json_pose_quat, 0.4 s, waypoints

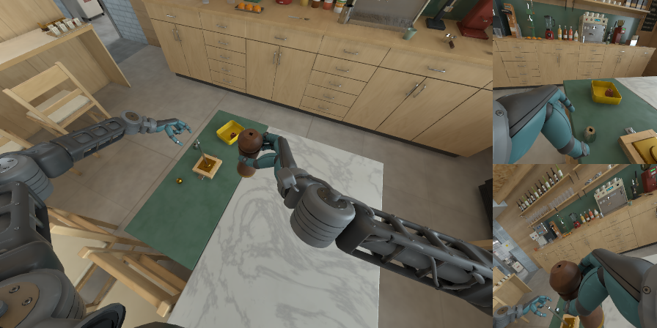R 444 125 342, 7 89 -46, 100 -8 0, 46, tips 15 16 124, 21 77 126, 4 77 126, -12 73 122. L 565 516 64, 5 -60 -80, -100 -7 -1, 46, tips 15 -5 124, 15 -88 125, 7 -44 74, -10 -40 66. Base. Head 25 59. Camera 221 29 676, 47 22 -86, 43 -90 0
{"right": {"position": [0.444, 0.125, 0.342], "rotation": [0.355, -0.627, -0.579, -0.382], "gripper": 0.046, "thumb": [0.015, 0.016, 0.124], "index": [0.021, 0.077, 0.126], "middle": [0.004, 0.077, 0.126], "ring": [-0.012, 0.073, 0.122]}, "left": {"position": [0.565, 0.516, 0.064], "rotation": [0.215, 0.692, -0.649, 0.235], "gripper": 0.046, "thumb": [0.015, -0.005, 0.124], "index": [0.015, -0.088, 0.125], "middle": [0.007, -0.044, 0.074], "ring": [-0.010, -0.040, 0.066]}, "base": [0.000, 0.000, 0.000], "head": [0.439, 1.031]}

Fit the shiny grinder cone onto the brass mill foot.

{"right": {"gripper": 0.032, "thumb": [0.017, 0.032, 0.121], "index": [0.020, 0.068, 0.124], "middle": [0.005, 0.071, 0.124], "ring": [-0.012, 0.070, 0.121]}, "left": {"position": [0.566, 0.510, 0.056], "rotation": [0.214, 0.691, -0.649, 0.234], "gripper": 0.038, "thumb": [0.015, -0.010, 0.124], "index": [0.015, -0.082, 0.125], "middle": [0.007, -0.044, 0.073]}}
